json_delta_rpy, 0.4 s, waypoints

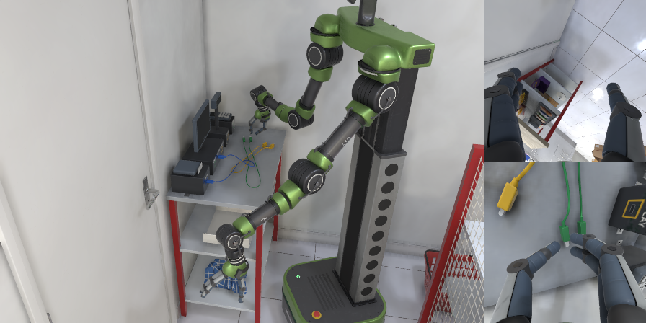R 270 -661 919, 38 -8 -92, 90 -19 39, 14, tips 0 -16 145, 12 15 147, -12 15 146. L 688 442 885, 45 16 -88, -89 4 -45, 126, tips 0 75 145, 12 -74 147, -12 -74 147. Base. Camera 883 1519 2116, -20 -83 -53, -97 24 0

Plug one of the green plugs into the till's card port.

{"right": {"position": {"x": 7.3, "y": 4.4, "z": -36.0}, "rotation": {"roll": 0.3, "pitch": 1.4, "yaw": 2.0}, "thumb": {"thumb_x": 0.0, "thumb_y": -0.3, "thumb_z": 0.0}, "index": {"index_x": 0.0, "index_y": 0.2, "index_z": -0.5}, "middle": {"middle_x": 0.0, "middle_y": 0.3, "middle_z": 0.1}}, "left": {"position": {"x": 0.3, "y": 0.4, "z": -0.5}, "rotation": {"roll": 0.0, "pitch": -0.1, "yaw": 0.0}}, "base": {"forward": -0.3, "left": 0.2, "turn_left": 0.0}}
